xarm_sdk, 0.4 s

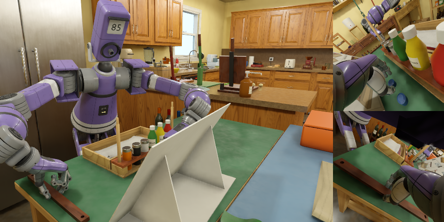R 553 -329 15, 0 0 -100, -31 95 0, 18, tips 15 29 125, 23 62 125, 6 62 125, -11 43 56. L 576 83 31, -3 -11 -99, -5 99 -11, 34, tips 15 -23 124, 24 -71 125, 7 -72 125, -10 -40 66. Base. Camera 1218 -372 424, -80 54 -26, 56 83 1
right.set_servo_cartesian([552.5, -328.9, 15.1, -180.0, -0.1, -162.1])
right.set_gripper_position(162)
right.move_thumb(14.6, 29.1, 124.7)
right.move_index(22.8, 62.4, 124.9)
right.move_middle(6.2, 62.4, 125.1)
right.move_ring(-10.7, 43.0, 55.9)
left.set_servo_cartesian([575.6, 82.9, 31.0, -173.9, -2.2, -177.3])
left.set_gripper_position(298)
left.move_thumb(15.2, -22.9, 124.5)
left.move_index(23.7, -71.4, 125.2)
left.move_middle(6.5, -71.6, 125.1)
left.move_ring(-9.8, -40.3, 65.9)
base.move(0.0, 0.0, 0.0)

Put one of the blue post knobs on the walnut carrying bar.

right.set_servo_cartesian([552.5, -328.8, 15.1, -180.0, -0.1, -162.1])
right.set_gripper_position(34)
right.move_thumb(16.9, 55.0, 115.8)
right.move_index(21.6, 49.9, 121.2)
right.move_middle(5.5, 50.5, 119.5)
right.move_ring(-10.7, 43.1, 55.9)
left.set_servo_cartesian([575.0, 83.6, 19.5, -173.9, -2.2, -177.3])
left.set_gripper_position(297)
left.move_thumb(15.3, -22.6, 124.5)
left.move_index(23.7, -71.1, 126.0)
left.move_middle(6.5, -71.0, 125.6)
left.move_ring(-9.8, -40.3, 66.0)
base.move(-0.1, -0.2, 0.0)
